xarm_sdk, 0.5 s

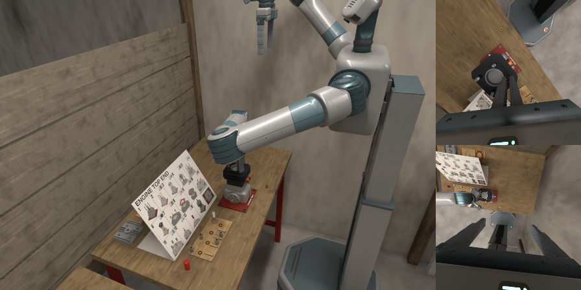R 437 -61 705, 0 0 -100, 0 -100 0, 128. L 470 197 212, 0 0 -100, -87 49 0, 8. Base. Camera 63 1199 977, 39 -77 -50, -90 -42 -6
right.set_servo_cartesian([437.3, -61.0, 705.0, 180.0, 0.1, 0.0])
right.set_gripper_position(850)
left.set_servo_cartesian([469.7, 196.6, 212.0, 179.9, 0.0, -119.1])
left.set_gripper_position(52)
base.move(0.0, 0.0, 0.0)

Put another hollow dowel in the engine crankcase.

right.set_servo_cartesian([437.6, -61.0, 705.0, 180.0, 0.1, 0.0])
left.set_servo_cartesian([469.7, 196.0, 193.9, 180.1, 0.1, -119.1])
left.set_gripper_position(55)
base.move(-0.1, 0.1, 0.0)
